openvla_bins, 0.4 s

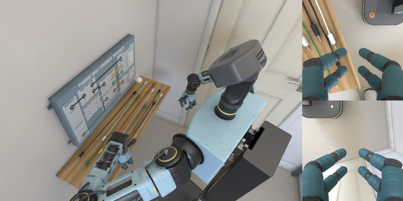R 236 34 1220, -5 67 74, -72 -53 44, 19, tips 19 -18 131, 19 18 131, -19 18 131, -19 -18 131. L -144 318 937, -5 67 74, 72 54 -44, 19, tips 19 18 131, 19 -18 131, -19 -18 131, -19 18 131. Base. Camera 1016, 5 -68 -74

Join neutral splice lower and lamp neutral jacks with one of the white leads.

127 126 132 127 128 128 44 128 128 128 128 128 128 128 128 128 128 128 128 127 126 131 127 128 128 45 128 128 128 128 128 128 128 128 128 128 128 128 197 95 168
